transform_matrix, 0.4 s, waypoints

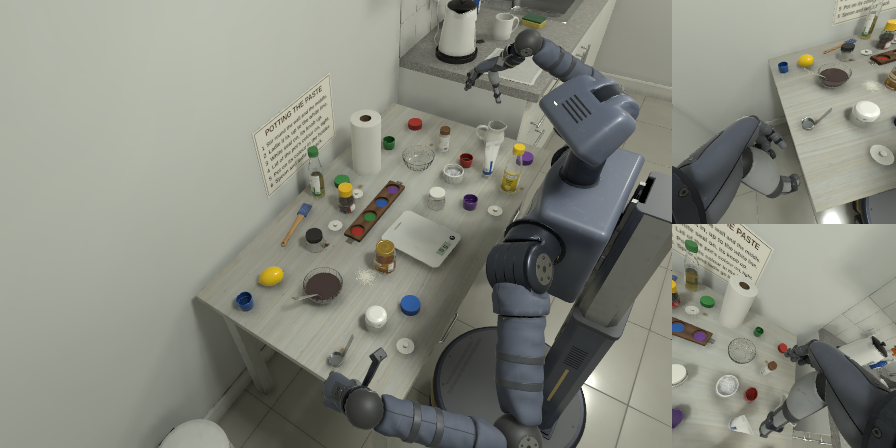R 440 -439 1108, 0 0 -100, 98 -21 0, 96, tips 15 -12 123, 21 106 124, 4 106 125, -13 107 122, -28 104 102. L 285 522 892, -7 -42 -91, -99 -11 13, 27, tips 15 -17 125, 15 -74 126, 6 -44 74, -10 -40 66, -22 -39 60. Base. Camera -18 872 1957, 45 -51 -73, -80 -59 -7
right matrix: 0.208 0.978 -0.002 0.440 0.978 -0.208 0.002 -0.439 0.002 -0.002 -1.000 1.108; gripper: 0.096; thumb: 0.015 -0.012 0.123; index: 0.021 0.106 0.124; middle: 0.004 0.106 0.125; ring: -0.013 0.107 0.122; little: -0.028 0.104 0.102
left matrix: 0.157 -0.985 -0.069 0.285 -0.902 -0.115 -0.415 0.522 0.401 0.128 -0.907 0.892; gripper: 0.027; thumb: 0.015 -0.017 0.125; index: 0.015 -0.074 0.126; middle: 0.006 -0.044 0.074; ring: -0.010 -0.040 0.066; little: -0.022 -0.039 0.060
base: 0.000 0.000 0.000

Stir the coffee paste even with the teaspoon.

right matrix: 0.208 0.978 -0.002 0.440 0.978 -0.208 0.002 -0.440 0.002 -0.002 -1.000 1.108
left matrix: 0.293 -0.943 -0.160 0.367 -0.768 -0.133 -0.626 0.460 0.569 0.306 -0.763 0.891; gripper: 0.018; thumb: 0.015 -0.022 0.125; index: 0.015 -0.069 0.126; middle: 0.007 -0.043 0.074; little: -0.021 -0.039 0.060
